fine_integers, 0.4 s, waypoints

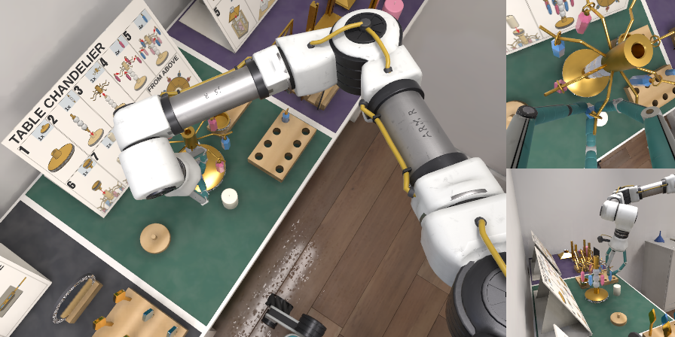R 498 -248 153, 7 -30 -95, -84 -53 11, 13, tips 0 -11 199, 11 7 200, -12 7 199. Base. Camera 227 -51 1078, 19 -28 -94, -84 -54 -1
49776,-24792,15339,25469,-13728,2946,1293,0,-1145,19914,1146,695,19955,-1156,744,19862,0,0,0

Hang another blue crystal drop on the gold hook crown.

49800,-24774,15292,25778,-13502,3111,1579,0,-1253,19907,1290,826,19947,-1297,869,19873,15,-22,3
